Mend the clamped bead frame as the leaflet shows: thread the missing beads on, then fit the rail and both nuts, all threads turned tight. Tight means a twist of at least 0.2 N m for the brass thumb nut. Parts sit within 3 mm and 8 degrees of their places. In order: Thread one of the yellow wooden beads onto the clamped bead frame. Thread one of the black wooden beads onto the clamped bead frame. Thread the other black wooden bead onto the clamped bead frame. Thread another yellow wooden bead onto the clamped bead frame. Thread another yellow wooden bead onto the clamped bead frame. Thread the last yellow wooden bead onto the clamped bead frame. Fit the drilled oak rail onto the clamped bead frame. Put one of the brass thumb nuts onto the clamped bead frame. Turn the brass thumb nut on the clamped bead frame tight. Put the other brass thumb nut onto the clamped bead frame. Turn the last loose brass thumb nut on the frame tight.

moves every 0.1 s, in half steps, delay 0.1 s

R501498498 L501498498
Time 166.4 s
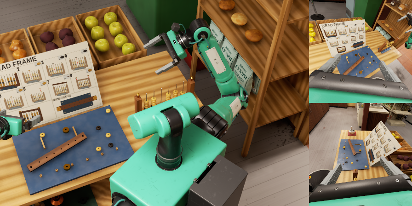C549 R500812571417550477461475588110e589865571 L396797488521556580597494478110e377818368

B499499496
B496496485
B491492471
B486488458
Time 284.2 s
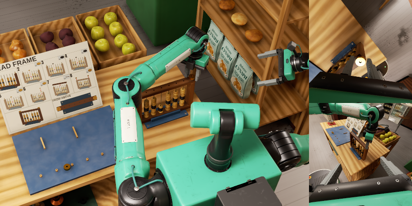C549 R603812560416550522510475596110e679865515 L543852589500600500597500475036e480805521

L499498498501392498500
L499498498500392500500
L499498496500394500500
L499498496500394500500
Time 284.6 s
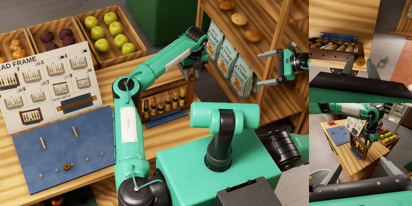C549 R603812560416550522510475596110e679865515 L544852589500600500584500554036e480805521

L499498498500392500500e506508500
L499498498500392500500
L499498498500392500500
L499496498500392500500
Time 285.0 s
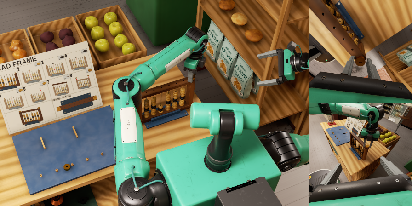C549 R603812560416550522510475596110e679865516 L544852589500600500517500598036e480805521

L499498496500394500500
L499498496500400500500
L499498498500438500500
hold
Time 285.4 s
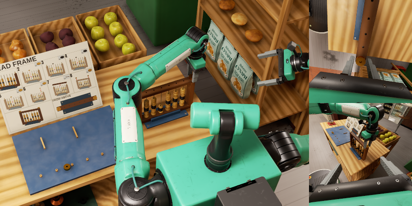C549 R603812560416550522510475596110e679865516 L544852589500600500452500588036e480805521

L499498498500498500500
L497498497501500498464
hold
L499498498500500500500
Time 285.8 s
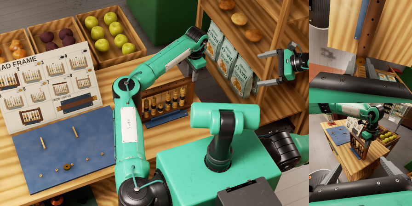C549 R603812560416550522510475596110e679865516 L544852589500600500451500587026e480805521

hold
hold
hold
L499498498500546500500
L497498497500592500500
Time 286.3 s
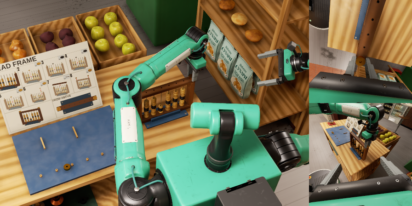C549 R603812560416550522510475596110e679865516 L544852589500600500455500589026e480805521

L497498497500606500500
L497498497500606500500
L499498498500608500500
L499498498500608500500
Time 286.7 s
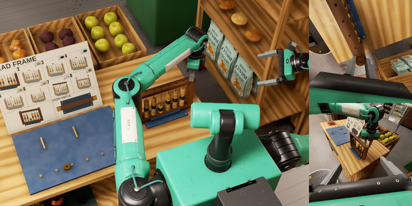C549 R603812560416550522510475596110e679865516 L544852589500600500534500594026e480805521

L499498498502608501500
L499498498502608501500
L499498498500606500500
L499498498500606500500
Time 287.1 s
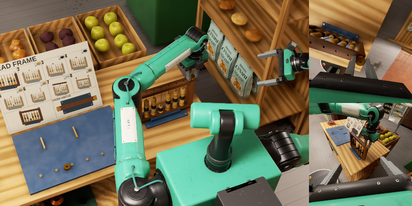C549 R603812560416550522510475596110e679865516 L544852589500600500592500539026e480805521

L499498498500608500500
L499498498500608500500
L499498498500608500500
L499498498500608500500
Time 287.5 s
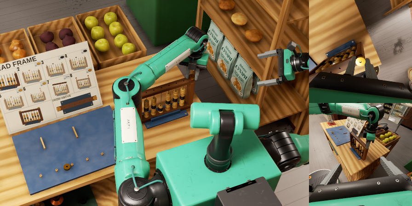C549 R603812560416550522510475596110e679865516 L543853589500600500591500459026e480806521

L499498498500608500500
L499498498500608500500
L499498498500608500500
L499498498500608500500
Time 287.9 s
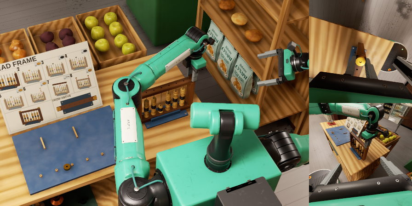C549 R603812560416550522510475596110e679865516 L543853589500600500532500405026e480806521

L499498498500606500500
L499498498500606500500
L499498498500608500500
L499498496500608500500
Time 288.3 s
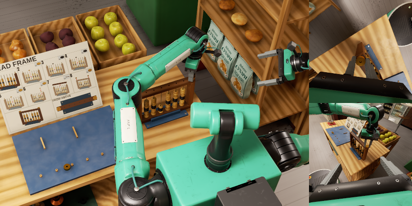C549 R603812560416550522510475596110e679865516 L543853589500600500453500412026e480806521

L499498496500608500500
L499498496500608500500
L499498496500608500500
L499498496500608500500
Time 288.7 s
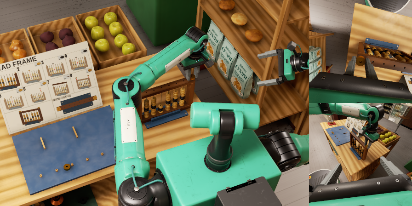C549 R603812560416550522510475596110e679865516 L543853589500600500403500475026e480806521

L499498496500608500500
L499498496500600500510
L499498496500562500509
hold
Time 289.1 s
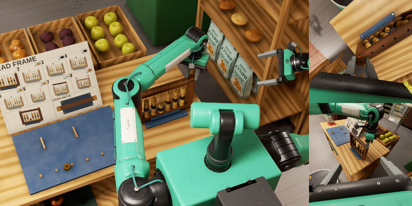C549 R603812560416550522510475596110e679865516 L544853589500600500412500548036e480806521

hold
L499498498500492500500
L499498498500458500500
L499498498500420500500
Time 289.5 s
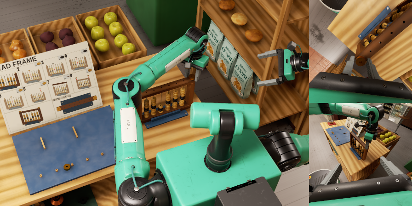C549 R603812560416550522510475596110e679865516 L544853589500600500411500545035e480806521

L499498498500404500500
L499498498500402500500e504508499
L499498498500400500500
L499498498500400500500
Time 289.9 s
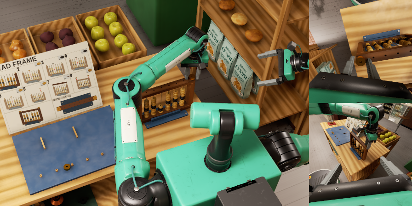C549 R603812560416550522510475596110e679865516 L544853589500600499403500475035e480807521

L499498498502400501500
L499498496502400501500
L497496495501400498500
L497496497501402498500
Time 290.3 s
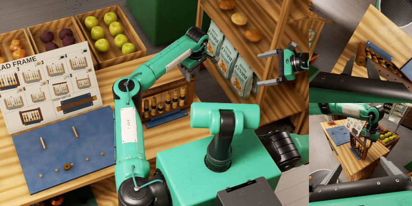C549 R603812560416550522510475596110e679865516 L544853589500600500448500415035e480806521

L499498498500402500500
L501498498500400500500
L499498496500400500500
L499498496500400500500
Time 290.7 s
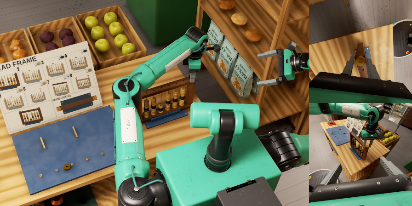C549 R603812560416550522510475596110e679865516 L544853589500600500521500402035e480806521

L499496498500400500500
L499496498500402500500
L499498498502402501500
L499498498502400501500
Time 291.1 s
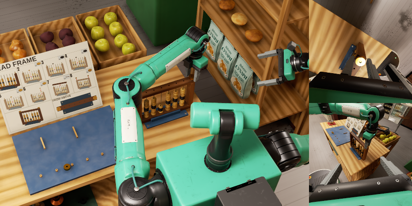C549 R603812560416550522510475596110e679865516 L544852589500600499582500443035e480805521

L499498498501400498500e504506501
L499498498501400498500
L497498495500402500500
L499496496500408500500
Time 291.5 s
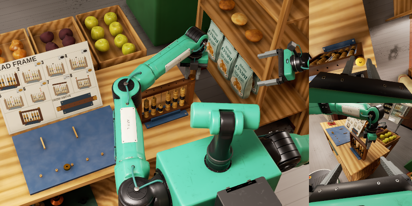C549 R602812560416550522510475596110e679865516 L543853589500600500599500516035e480805521

L499498498500442500500
hold
hold
L499498496500500500465
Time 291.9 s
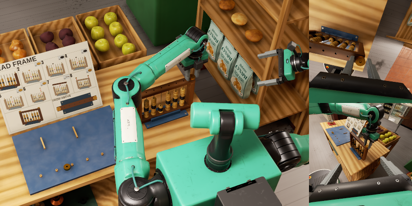C549 R603812560416550522510475596110e679865516 L543853589500600500587500549035e480805521

hold
hold
hold
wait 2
L499498498500544500500
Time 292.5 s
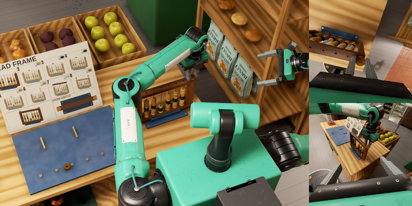C549 R603812560416550522510475596110e679865516 L543853589500600500587500549026e480805521

L499498498500588500500
L499498498500602500500
L499498498500602500500
L499498498502604501500
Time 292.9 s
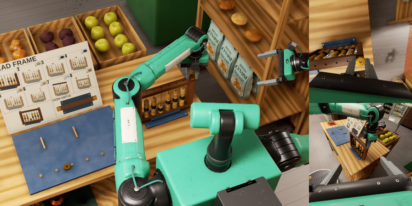C549 R603812560416550522510475596110e679865516 L543853589500600500599500489026e480806521

L499498498502604501500
L499498498500602500500
L499496498500602500500
L499496498500604500500
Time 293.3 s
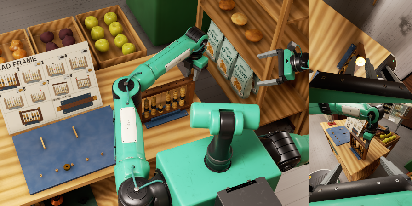C549 R603812560416550522510475596110e679865516 L543853589500600500562500422026e480806521

L499496498500604500500
L499496498500602500500
L499496498500602500500
L499496498500604500500
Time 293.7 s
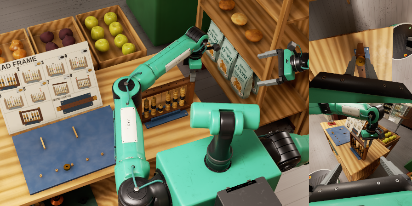C549 R603812560416550522510475596110e679865516 L543853589500600500489500401026e480806521

L499496498500604500500
L499496498500602500500
L499496498500604500500
L499496498500604500500
